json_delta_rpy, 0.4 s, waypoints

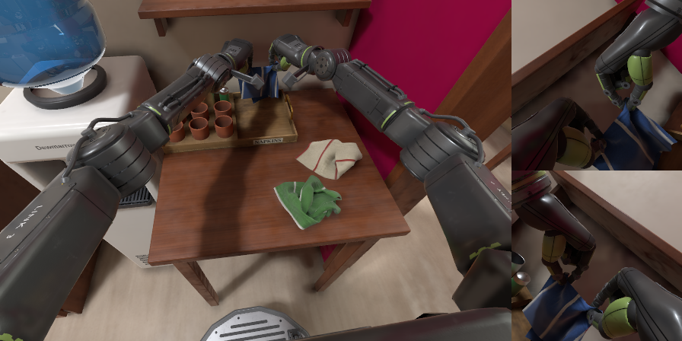R 775 -162 161, 59 21 -78, 67 41 62, 0, tips 16 40 123, 17 53 124, 6 45 63, -10 43 56, -22 42 51. L 781 -85 155, 58 -24 -78, -67 41 -62, 0, tips 16 -41 123, 16 -56 124, 7 -45 63, -10 -43 56, -22 -42 51. Base. Head -8 52. Camera 99 -12 535, 61 -9 -79, -14 -99 0

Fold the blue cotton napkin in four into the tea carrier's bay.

{"right": {"position": {"x": -23.5, "y": 0.1, "z": -21.5}, "rotation": {"roll": -2.5, "pitch": 1.5, "yaw": 0.4}, "thumb": {"thumb_x": 1.5, "thumb_y": 14.5, "thumb_z": -6.0}, "index": {"index_x": 3.0, "index_y": -14.1, "index_z": -5.8}, "middle": {"middle_x": -0.1, "middle_y": -0.6, "middle_z": 0.3}, "ring": {"ring_x": -0.1, "ring_y": -0.2, "ring_z": 0.1}, "little": {"little_x": 0.3, "little_y": 0.0, "little_z": 0.1}}, "left": {"position": {"x": -25.8, "y": 0.3, "z": -21.3}, "rotation": {"roll": 0.0, "pitch": 2.1, "yaw": 0.0}, "thumb": {"thumb_x": 1.3, "thumb_y": -13.4, "thumb_z": -6.1}, "index": {"index_x": 3.2, "index_y": 15.4, "index_z": -6.4}, "middle": {"middle_x": 0.0, "middle_y": 0.4, "middle_z": 0.0}, "ring": {"ring_x": -0.9, "ring_y": 0.2, "ring_z": 0.3}, "little": {"little_x": 0.3, "little_y": 0.0, "little_z": 0.0}}, "base": {"forward": 0.0, "left": -0.1, "turn_left": 0.0}, "head": {"pan": -0.1, "tilt": -0.1}}
